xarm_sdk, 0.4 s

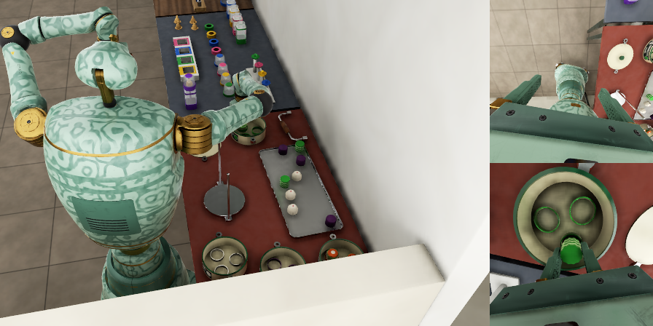R 576 -363 829, 1 0 -100, -70 71 0, 37. L 403 86 1166, 0 0 -100, 0 -100 0, 110. Base. Camera -970 -428 2134, 70 2 -71, 5 -100 2
right.set_servo_cartesian([575.9, -363.3, 829.2, -179.8, 0.2, -135.3])
right.set_gripper_position(282)
left.set_servo_cartesian([403.4, 86.1, 1166.3, 179.8, -0.1, 0.0])
left.set_gripper_position(850)
base.move(0.0, 0.0, 0.0)

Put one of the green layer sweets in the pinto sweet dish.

right.set_servo_cartesian([576.3, -363.6, 823.4, -179.7, 0.3, -135.2])
right.set_gripper_position(267)
left.set_servo_cartesian([403.2, 86.0, 1166.4, 179.8, -0.1, 0.0])
